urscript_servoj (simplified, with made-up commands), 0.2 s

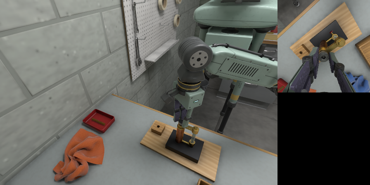R joints -46 109 68 95 -112 -109 161, 698 -42 165, 0 0 -100, 60 80 0, 23. Torso joints 618. Base. Camera 1053 34 559, -64 -47 -61, -54 84 -7
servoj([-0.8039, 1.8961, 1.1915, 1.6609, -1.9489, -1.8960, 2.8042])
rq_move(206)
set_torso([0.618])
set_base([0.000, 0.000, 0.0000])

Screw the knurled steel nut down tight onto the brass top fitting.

servoj([-0.8044, 1.8973, 1.1928, 1.6608, -1.9498, -1.8945, 2.7871])
rq_move(184)
